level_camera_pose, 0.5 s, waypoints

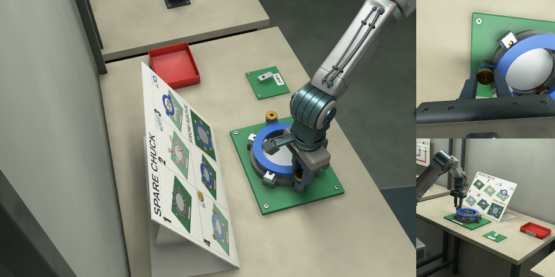R 163 859 598, 0 100 0, -43 0 90, 29. Base. Camera 938, -5 77 64, 100 6 0
R541715399500600500457500590029 B500500500

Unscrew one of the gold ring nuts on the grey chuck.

R541715399500600500459500591044
